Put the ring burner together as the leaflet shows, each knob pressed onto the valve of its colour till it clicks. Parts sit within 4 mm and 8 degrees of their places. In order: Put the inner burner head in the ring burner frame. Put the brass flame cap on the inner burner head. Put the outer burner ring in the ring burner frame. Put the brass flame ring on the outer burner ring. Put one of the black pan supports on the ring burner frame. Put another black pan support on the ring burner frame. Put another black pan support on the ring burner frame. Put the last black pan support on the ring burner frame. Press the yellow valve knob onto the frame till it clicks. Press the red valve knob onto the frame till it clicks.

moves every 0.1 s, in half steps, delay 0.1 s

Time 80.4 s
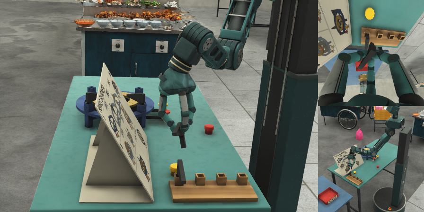C520 R519607514519592466591470470007t500482653i508504650m492504650e555574581

R426446545462550476500i493487493m507488494
R426446545462552479500i493487493m506488494
R428446549462552479500t500523487i493487493m506488494
R432446551461552477500t500521489i484491489m515491489
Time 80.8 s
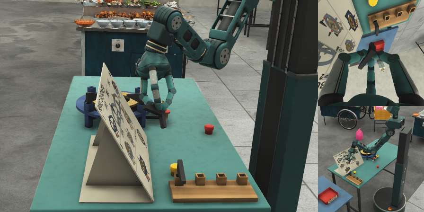C520 R503596522515575435569445452007t500482653i508504650m492504650e547577592

R435446551462552476500
R438450551463552474500
R436454552463554474500
R438456551465554473500
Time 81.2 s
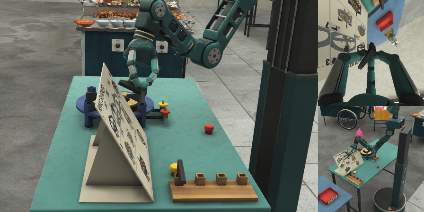C520 R489585532497553415538422450007t500481653i507504650m493504649e544578602

R439460552465554470500
R440464553468554467500
R438472556468556464500
R439474558469556463500
